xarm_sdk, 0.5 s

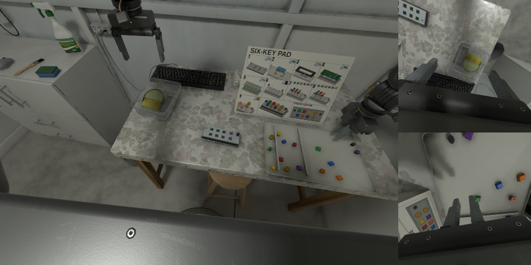R 517 -519 88, 0 1 -100, -100 -1 0, 20. L 588 235 325, 0 0 -100, 0 100 0, 110. Base. Camera 121 7 602, 56 5 -83, 10 -100 0
right.set_servo_cartesian([517.3, -518.6, 88.3, 179.9, 0.4, -89.3])
right.set_gripper_position(153)
left.set_servo_cartesian([587.7, 234.6, 325.1, -180.0, 0.0, 180.0])
left.set_gripper_position(850)
base.move(0.0, 0.0, 0.0)

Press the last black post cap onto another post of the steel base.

right.set_servo_cartesian([520.9, -627.5, 71.6, 179.8, -0.1, -90.3])
left.set_servo_cartesian([587.8, 234.7, 325.1, -180.0, 0.0, 180.0])
